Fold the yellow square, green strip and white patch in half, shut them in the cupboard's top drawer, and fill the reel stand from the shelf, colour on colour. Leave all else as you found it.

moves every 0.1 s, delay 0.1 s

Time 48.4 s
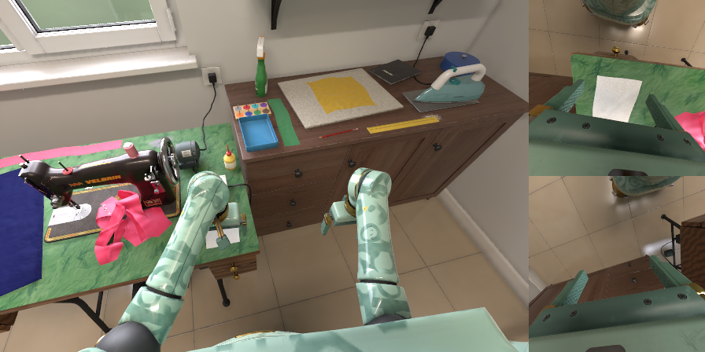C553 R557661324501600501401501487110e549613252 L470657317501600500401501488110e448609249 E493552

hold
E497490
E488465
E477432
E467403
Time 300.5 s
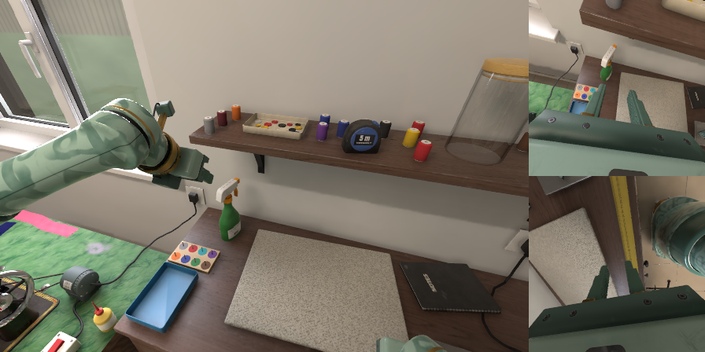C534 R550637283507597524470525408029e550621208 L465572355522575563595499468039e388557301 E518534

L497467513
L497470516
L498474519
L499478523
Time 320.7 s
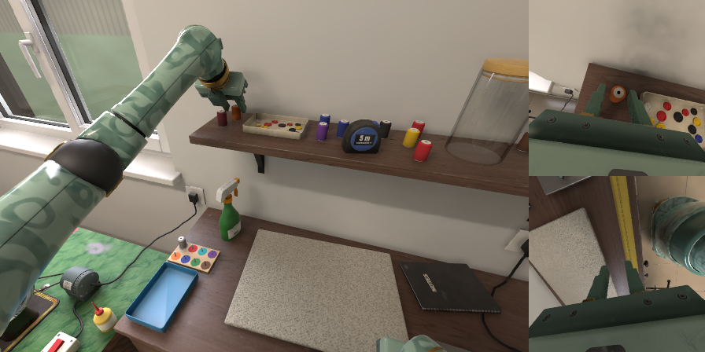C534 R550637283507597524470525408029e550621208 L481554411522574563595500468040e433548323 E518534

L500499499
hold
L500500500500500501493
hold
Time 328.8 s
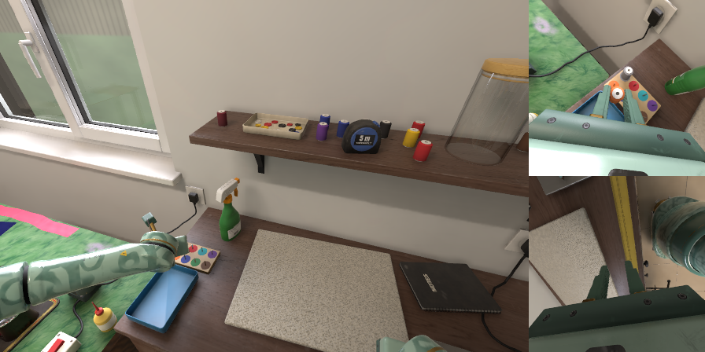C534 R550637283507597524470525408029e550621208 L430645365478574564594499533023e388582288 E518534

L497500509
L496500511500499500500
L495501512
L495501512
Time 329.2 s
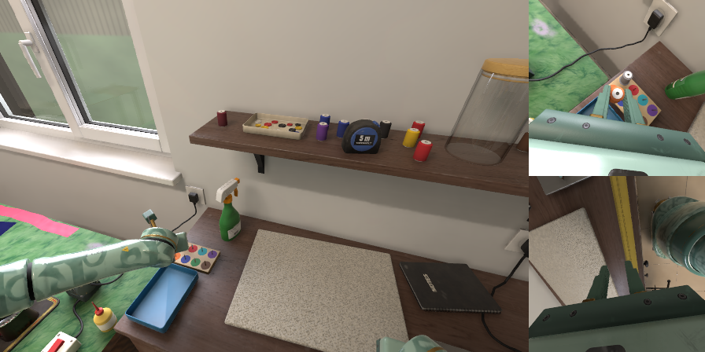C534 R550637283507597524470525408029e550621208 L429645369478574563594500533023e389582289 E518534

L496501511499500500500
L496503509
L497507506
L499509502
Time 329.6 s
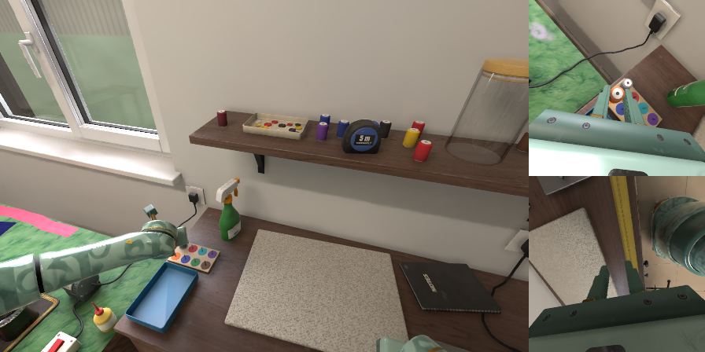C534 R550637283507597524470525408029e550621208 L427647374478575562594500534023e391582291 E518534

L500509500
L500507500
L500504500
hold
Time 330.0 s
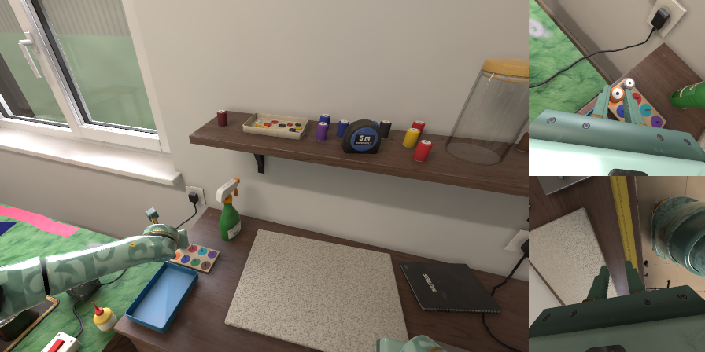C534 R550637283507597524470525408029e550621208 L427650375478575563594500534023e392584291 E518534

hold
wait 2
L499500500
L499502500500501501500
L499503500
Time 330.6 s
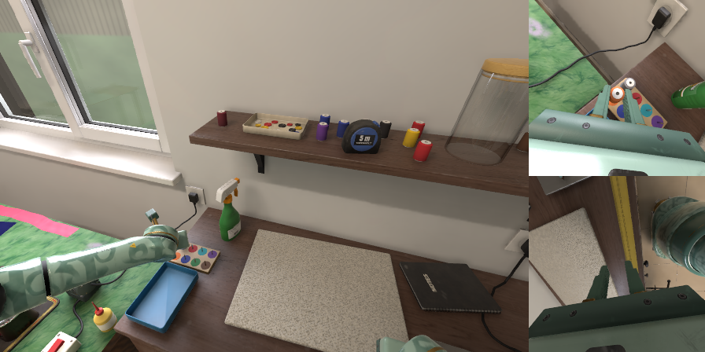C534 R550637283507597524470525408029e550621208 L427651375478575563594500533023e392584291 E518534

L500503500
L500503500501500500500
L500504499
L500504499
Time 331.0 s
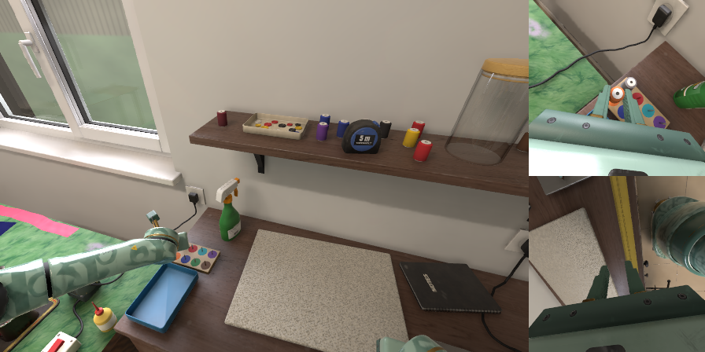C534 R550637283507597524470525408029e550621208 L427653375478574563594500533023e393585291 E518534

L500503500
L500503500
L500504500
L500504499
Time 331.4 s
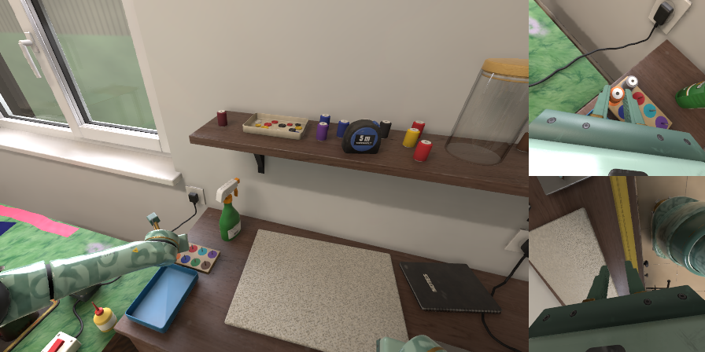C534 R550637283507597524470525408029e550621208 L427654375478574563594500533023e393585291 E518534

L500503499
L500503500
L500503500
L500502500
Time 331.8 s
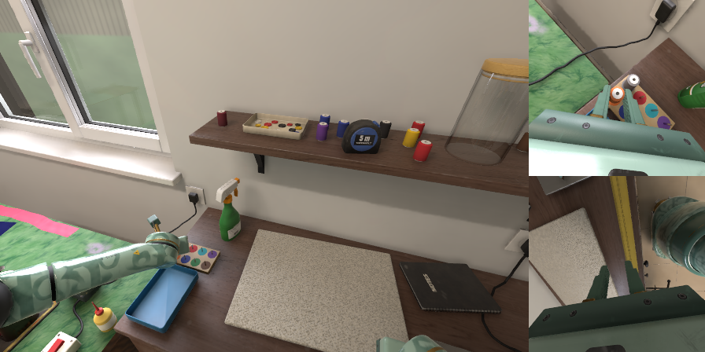C534 R550637283507597524470525408029e550621208 L426656375478574563594500533023e394586291 E518534

hold
hold
hold
L500500500500500500510
L500500500500500500508
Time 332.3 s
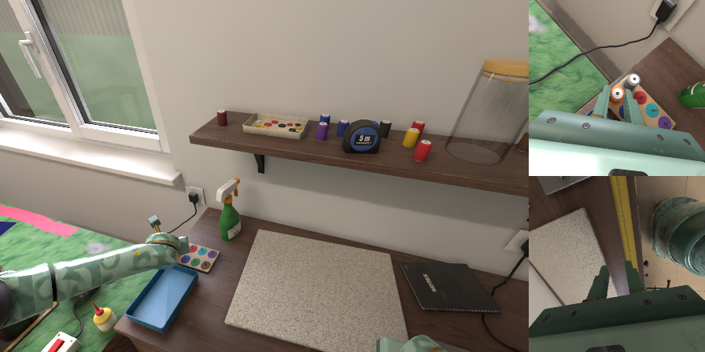C534 R550637283507597524470525408029e550621208 L426657375478574563594500533023e394586291 E518534

hold
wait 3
L500497498
L501493496
L502489494
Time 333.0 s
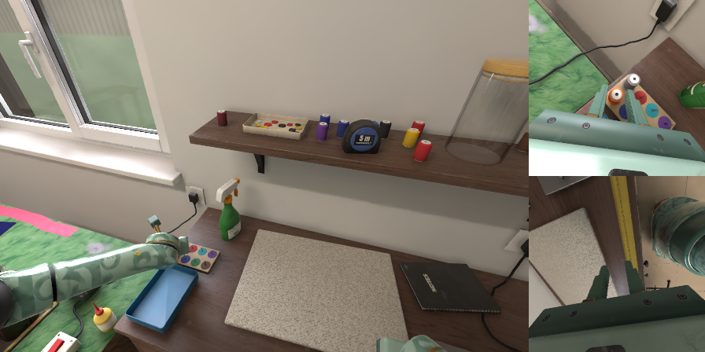C534 R550637283507597524470525408029e550621208 L426656374478574563594500533031e394586290 E518534

L503485492
L504480490500500500503
L505475487
L504479489
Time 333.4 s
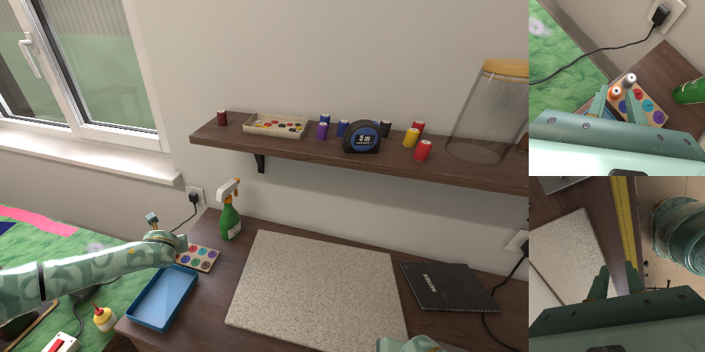C534 R550637283507597524470525408029e550621208 L428650371478574564595500533034e390584289 E518534

L502490494
hold
hold
hold
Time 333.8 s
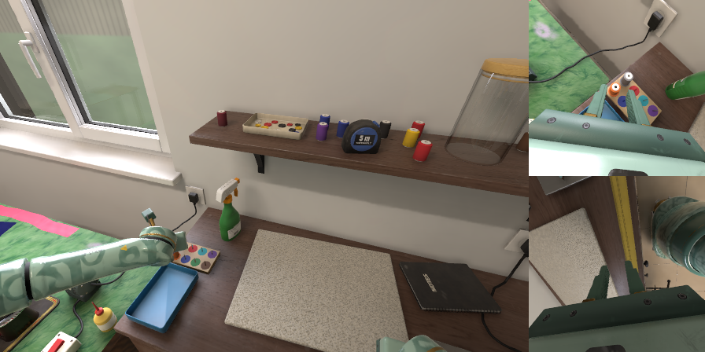C534 R550637283507597524470525408029e550621208 L429644368478574564595500533034e388581289 E518534

hold
L503496499
L505493498500501500500
L510487495500503500500
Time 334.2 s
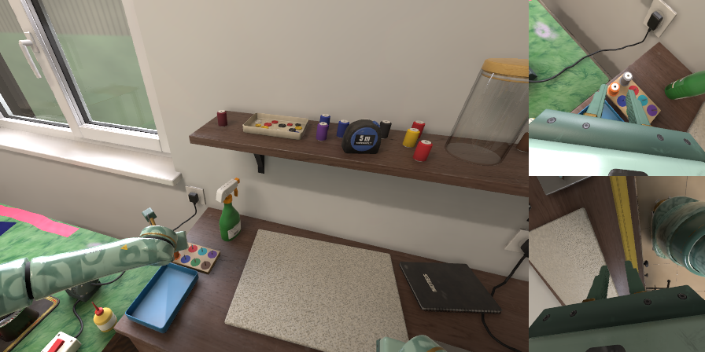C534 R550637283507597524470525408029e550621208 L430643368478574563595500532034e388581289 E518534

L514481493500504500500
L517476491500505499500
L519473490500506500500
L520473490499506500500
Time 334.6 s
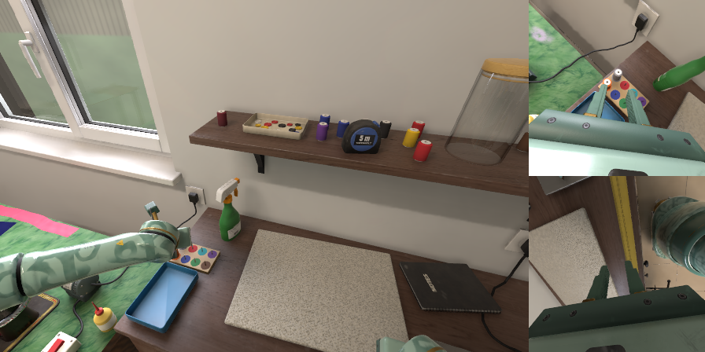C534 R550637283507597524470525408029e550621208 L436635364483574565597500526034e387579289 E518534

L521473489499506500500
L521473489500506500500
L521472490500506500500
L521472490500506500500
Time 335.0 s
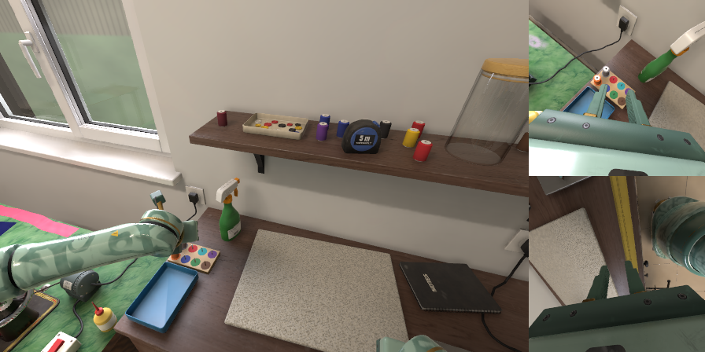C534 R550637283507597524470525408029e550621208 L445623360489574566599500517034e386577290 E518534

L521472490500506500500
L521473489499506500500
L522474490499505499500
L524476492500505499500
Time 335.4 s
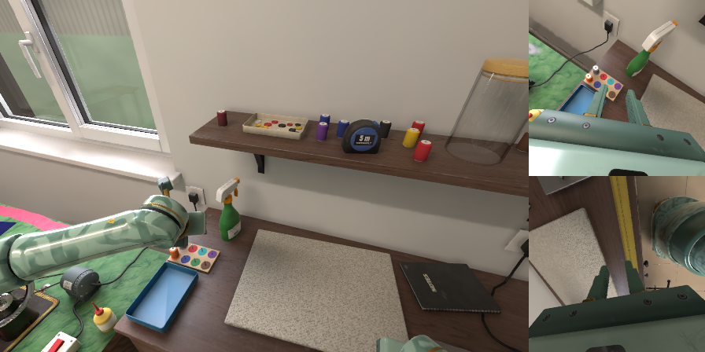C534 R550637283507597524470525408029e550621208 L454611355495575566600500507034e388575293 E518534

L526477492500505500500
L528477492500505500500
L528478493500505500500
L528478493500506500500
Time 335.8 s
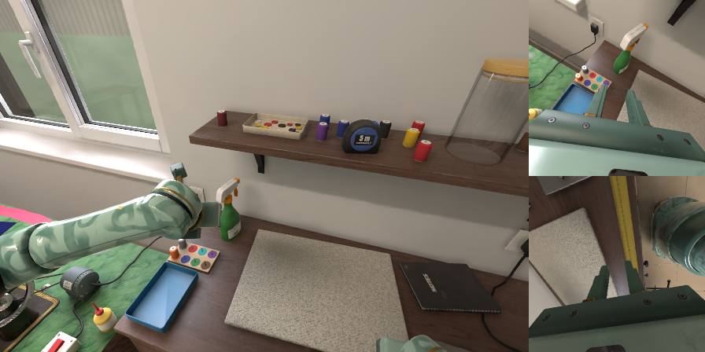C534 R550637283507597524470525408029e550621208 L465600352501574567600500500034e395576299 E518534

L528478493500506500500
L528478493500505500500
L528478493500505500500
L528478493499505500500
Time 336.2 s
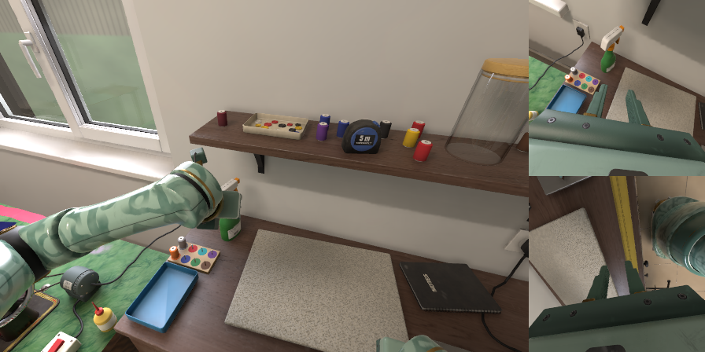C534 R550637283507597524470525408029e550621208 L477591349506574567600500491034e405576307 E518534

L528478493499505500500
L528478493500505500500
L528478493500505499500
L528478492500505499500
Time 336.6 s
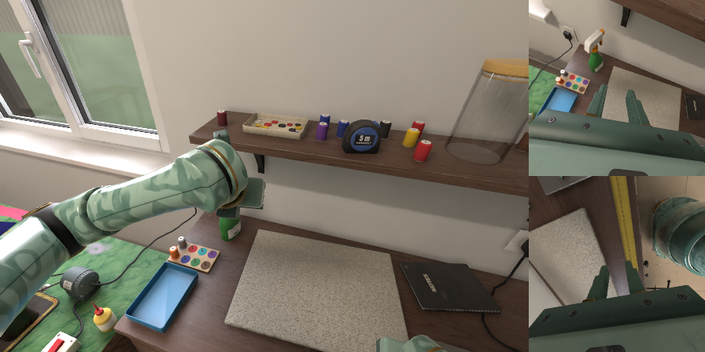C534 R550637283507597524470525408029e550621208 L489581346511575566599500483034e416571314 E518534

L527478492500505500500e522474514
L528477493500506500500e521471513
Re496500500 L528477493500506500500
L528478492500505499500e520473509
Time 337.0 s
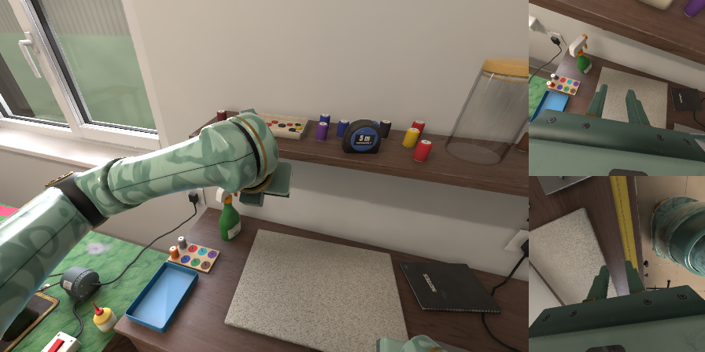C534 R550637283507597524470525408029e550621208 L502572342516574565597500475034e426560320 E518534

L528477492500505499500e521473507
L528477493500506500500
L528478493499506500500
L529480494500506499500
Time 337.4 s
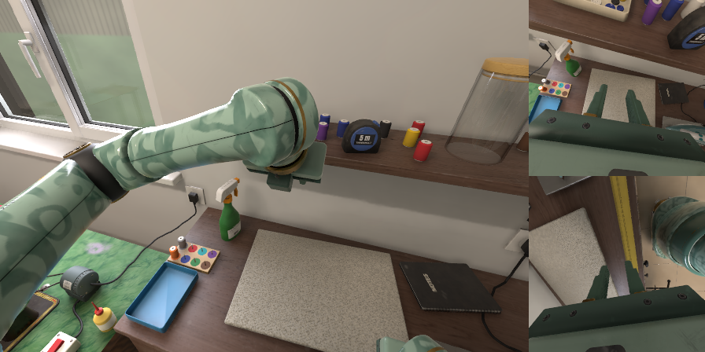C534 R550637283507597524470525408029e549621208 L514562339521575563595500468034e436549323 E518534

L530481495500506499500
L531483496500506500500
L533483497500505500500
L533485498501505499500e530499496
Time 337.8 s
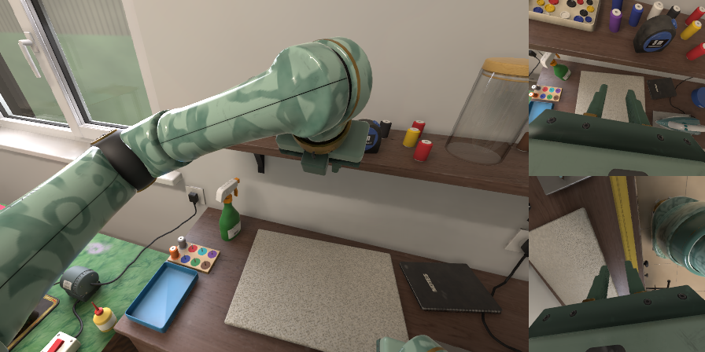C534 R550637283507597524470525408029e549621208 L527554337526575561592500460034e448544323 E518534

L533484498501506499500e532502494
L532485497500506500500
L532485497500506500500
L533485498501506499500
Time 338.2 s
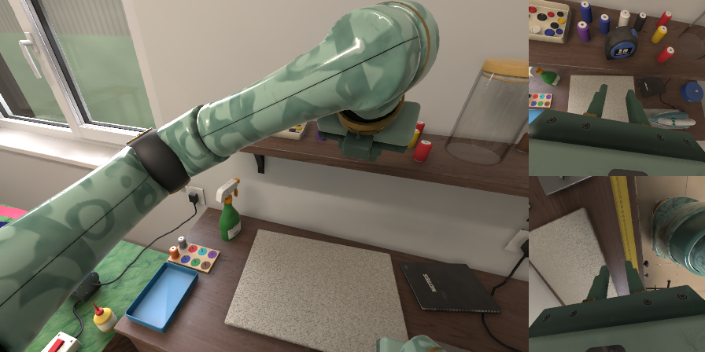C534 R550637283507597524470525408029e549621208 L541548336531575558588500452034e462543321 E518534

L533485499501505499500
L532487502501505499500
L531490505501504499503e528500487
L531494510
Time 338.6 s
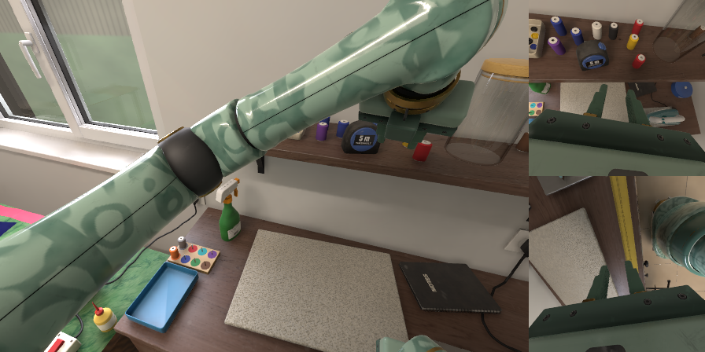C534 R550637283507597524470525408029e549621208 L556542337536575556584500446036e474540316 E518534

L530498515501501499500
L528500518501501499500
L525503518501501499503
L521507517
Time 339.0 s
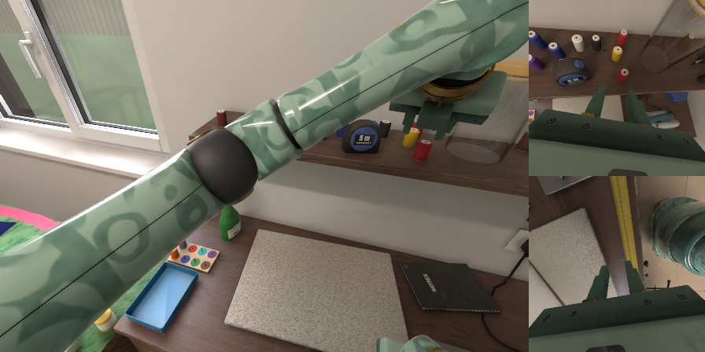C534 R550637283507597524470525408029e549621208 L569542343536575555583500445040e486538310 E518534

L516509515
L509509510
L504507506
L501504503
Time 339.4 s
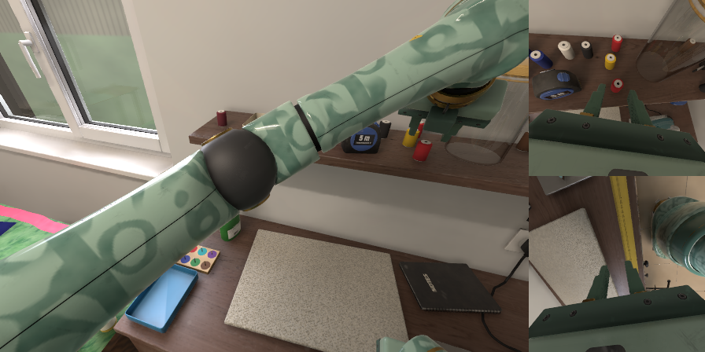C534 R550637283507597524470525408029e549621208 L575546348537575555583500444040e491536306 E518534

hold
hold
hold
L501503502
L503507504
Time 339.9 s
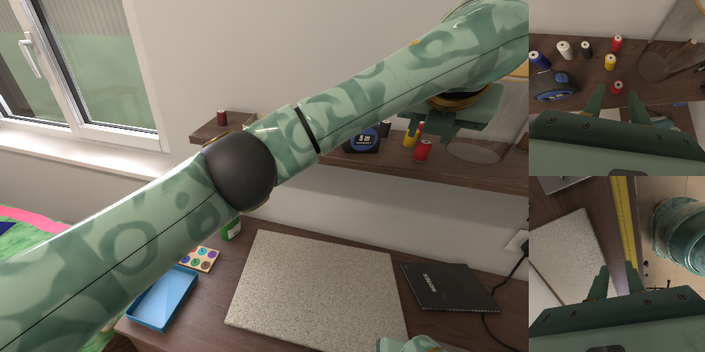C534 R550637283507597524470525408029e549621208 L575546348537575555583500444040e491537306 E518534

L504509506501500500500
L505510506
L505511506
L505511506
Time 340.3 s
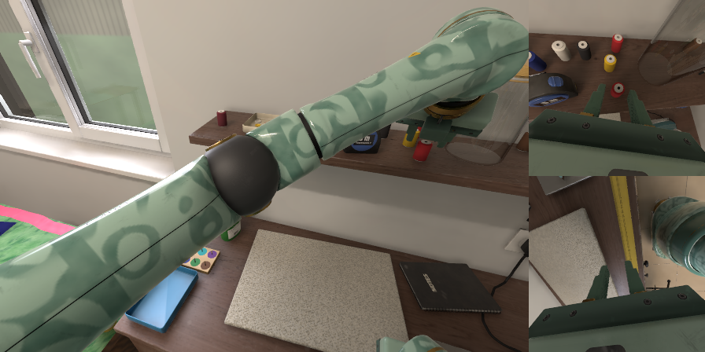C534 R550637283507597524470525408029e549621208 L577550351537574556583500444040e492538305 E518534

L505509506
L504507505
hold
L500501500
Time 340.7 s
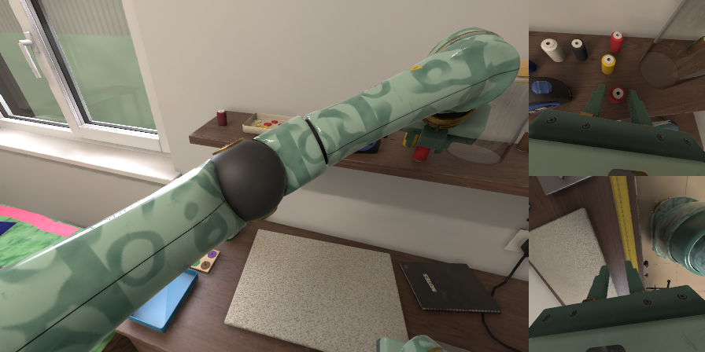C534 R550637283507597524470525408029e549621208 L579554354537574556583500444040e493539304 E518534

hold
hold
L500499499500500500493
hold
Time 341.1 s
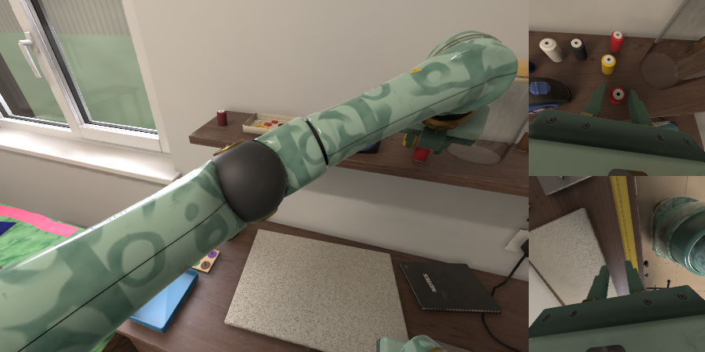C534 R550637283507597524470525408029e549621208 L579555354537574556583500444038e494539304 E518534

L500499500500500500493
L499500500
L499500499501500500493
hold
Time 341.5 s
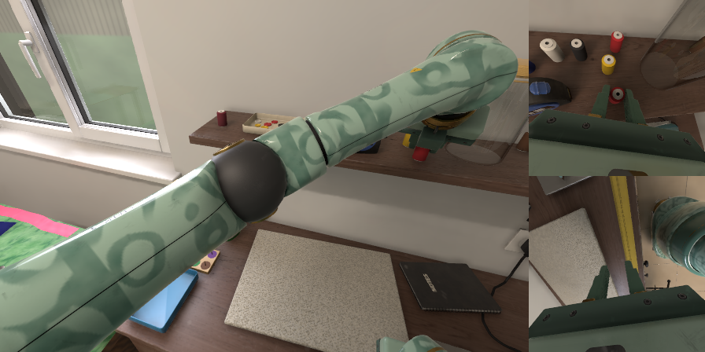C534 R550637283507597524470525408029e549621208 L579555354537574556583500444023e493539304 E518534

L500500500
L500500500500500500493
hold
L500500500500500500504
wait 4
L500496500
L499493499499499500500
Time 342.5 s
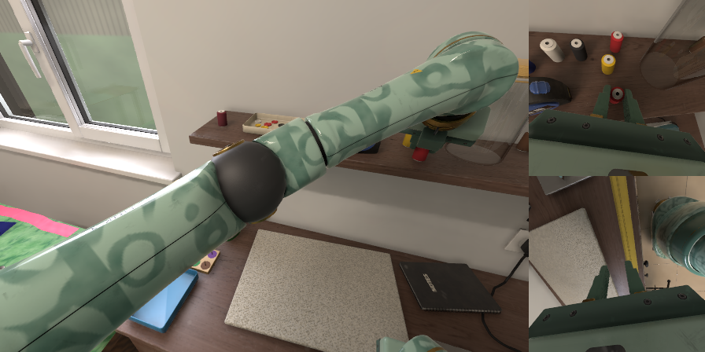C534 R550637283507597524470525408029e549621208 L579555354537574556583500444023e493539304 E518534

L497489496
L494488493
L488490488500499500500
L482495483
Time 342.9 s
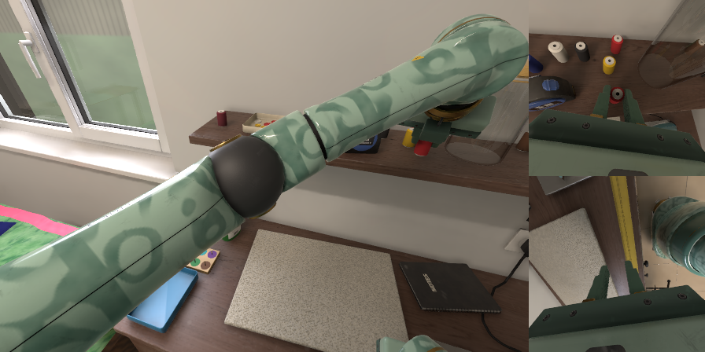C534 R550637283507597524470525408029e549621208 L577550352537574556584500445023e493538304 E518534

L478499481500498500500
L477501479
L478502478499498501500
L478503479499498501500
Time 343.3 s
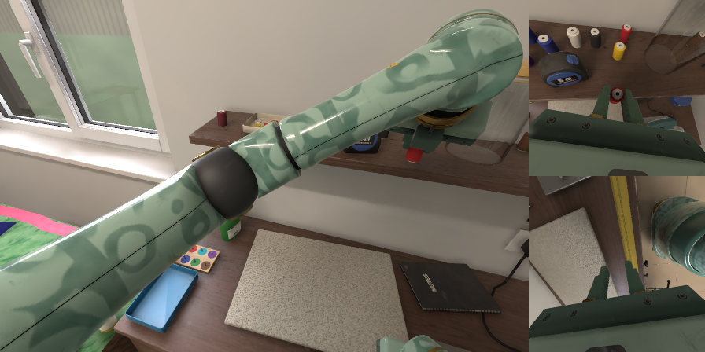C534 R550637283507597524470525408029e549621208 L568550343536573557585499447023e486544310 E518534

L476505483499497501500
L474507488499496501500
L473509494499496501500
L472512498499496501500
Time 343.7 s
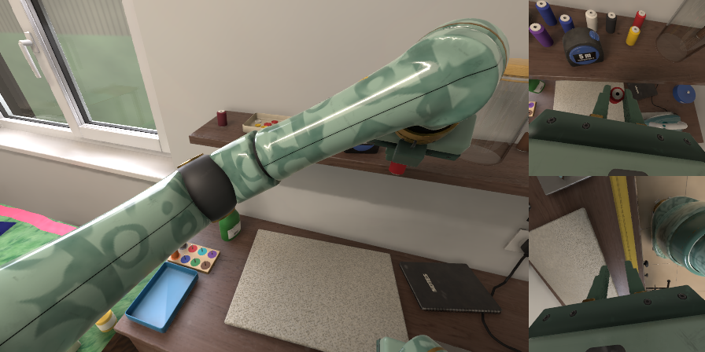C534 R550637283507597524470525408029e549621208 L557552337534574559587500451023e479549314 E518534

L471513501499495501500
L471514503500495501500
L471514503500495501500
L471513503499495500500
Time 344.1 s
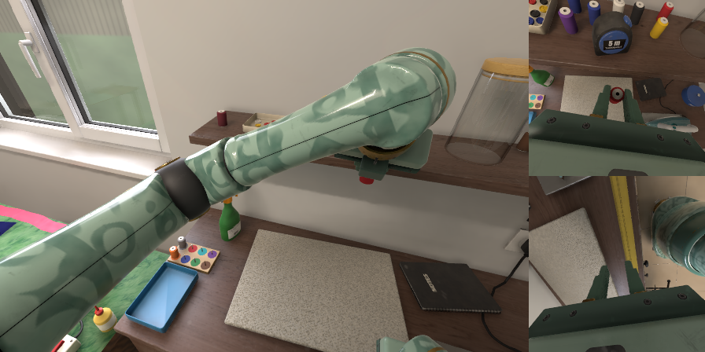C534 R550637283507597524470525408029e549621208 L545557338529574561590500457023e469553318 E518534

L471513503499495500500
L471514503499495500500e471499507
L470514503500495501500e469494507
L470513503500495501500
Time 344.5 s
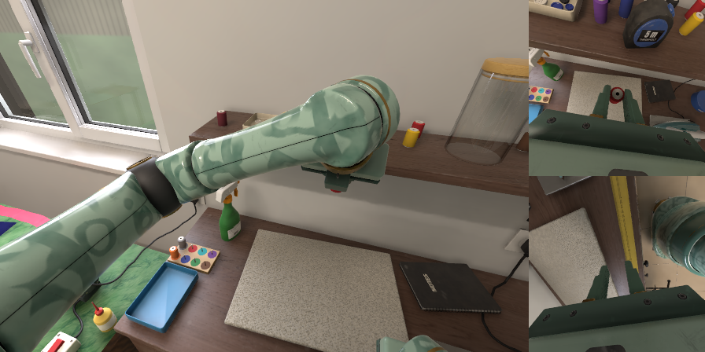C534 R550637283507597524470525408029e549621208 L533563339525574563593499463023e457554321 E518534

L471513503499495500500
L472513503499495500500
L472514503500495501500
L472515504500495501500
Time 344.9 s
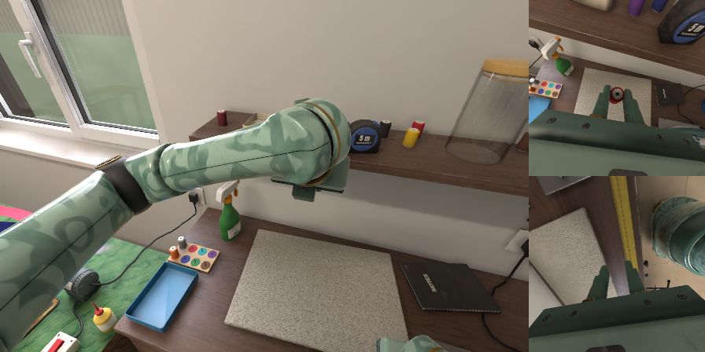C534 R550637283507597524470525408029e549621208 L520569340521574564595499470023e445555323 E518534

L473515505500495500500
L474516506500495500500
L474518508500494500500e479515495
L475518508500494501500e480516494
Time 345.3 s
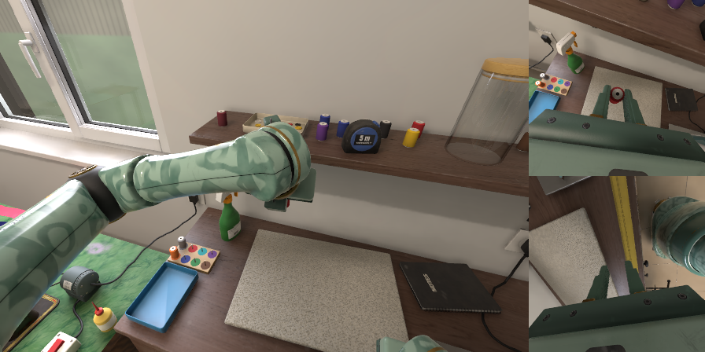C534 R550637283507597524470525408029e549621208 L508576343516574566597500477023e434558322 E518534

L475518508500495501500
L476518508500495500500
L475519508500494500500
L475518508500494500500
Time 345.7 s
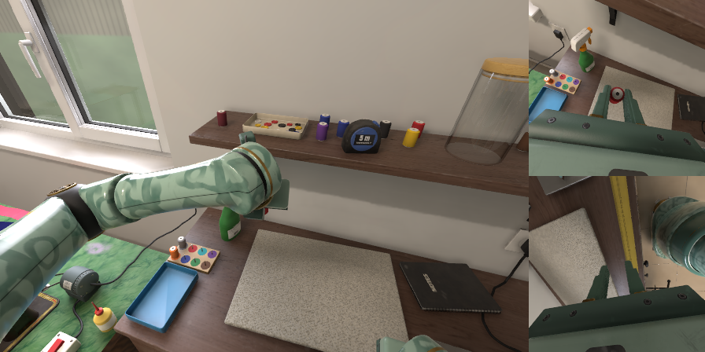C534 R550637283507597524470525408029e549621208 L498584347510574566599500485023e424565319 E518534

L476518508500495500500
L476518507500495500500
L475518507500495500500
L475518508500494501500e481510488
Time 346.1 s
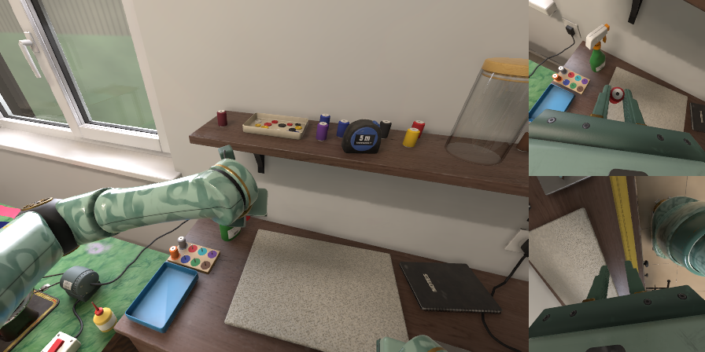C534 R550637283507597524470525408029e549621208 L487592350505574567600499494023e415569315 E518534

L475518508500494501500e483513487
L475518508500495500500
L475518508501495500500
L475518507501495500500
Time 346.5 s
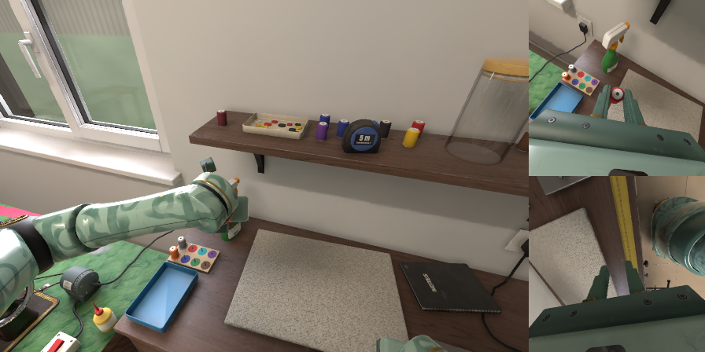C534 R550637283507597524470525408029e549621208 L476600354499574567600500502023e407573309 E518534

L475518507500495500500
L476517508500494500500
L476518508500494500500
L477520509500495500500
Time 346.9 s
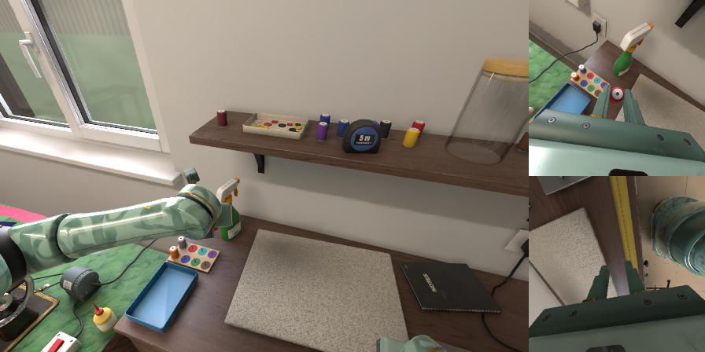C534 R550637283507597524470525408029e549621208 L466609358493574567599500510023e400574304 E518534

L479521510500495500500
L481522511500495500500
L482521511501495500500
L483522511500495500500
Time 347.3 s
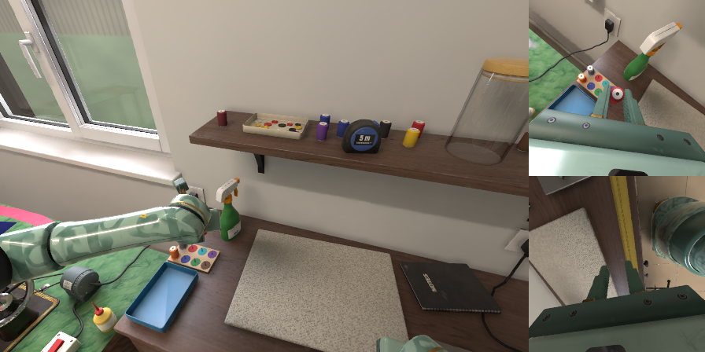C534 R550637283507597524470525408029e549621208 L457618362488574566598500518023e395575301 E518534

L483522512500494500500
L483523512500494500500
L483523512501495500500
L484522511501495500500
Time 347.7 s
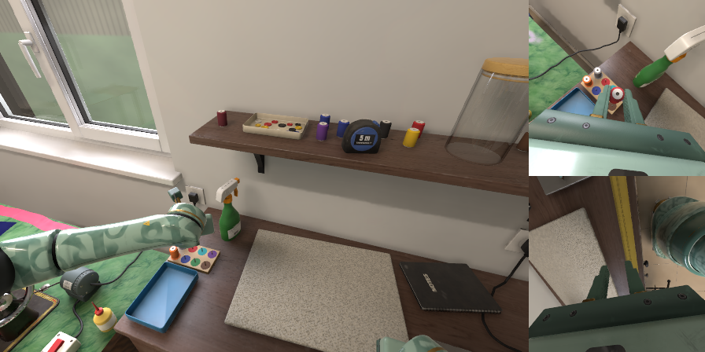C534 R550637283507597524470525408029e549621208 L449628368482574565596500527023e395577299 E518534

L485523509500496500500
L487524508500496500500
L492523506
L496520502500499500500
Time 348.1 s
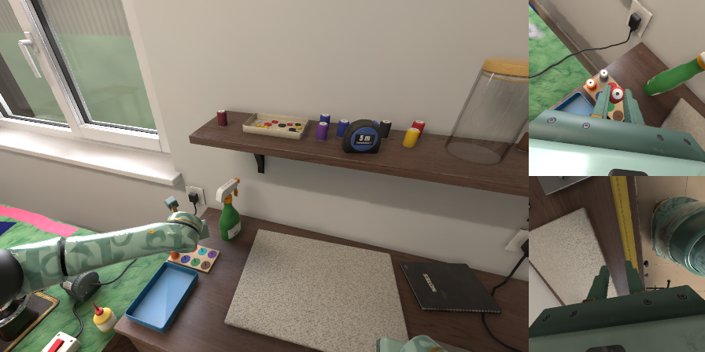C534 R550637283507597524470525408029e549621208 L443639372478574563594500533023e396579298 E518534

L498515500
L500509500
hold
L500501499
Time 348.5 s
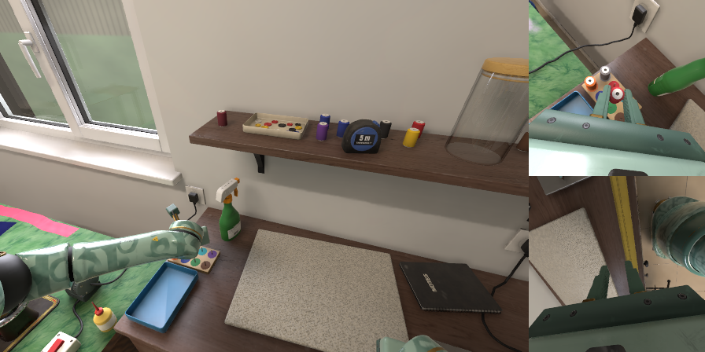C534 R550637283507597524470525408029e549621208 L443645373478574563594500533023e398582298 E518534

hold
hold
L499499503
L498499506
L497500509
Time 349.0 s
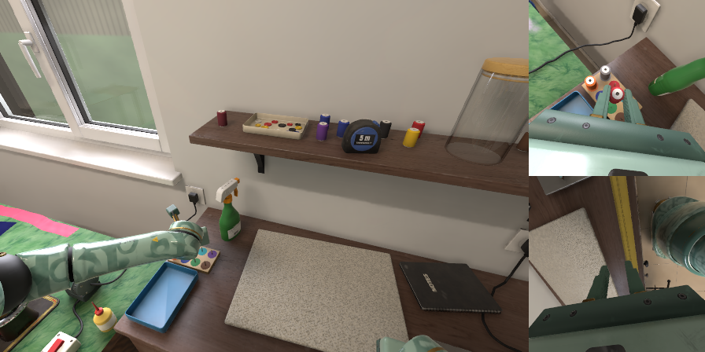C534 R550637283507597524470525408029e549621208 L442645373478574563594500533023e398582298 E518534

L496500511
L495499513
L495499512501500501500
L495501511
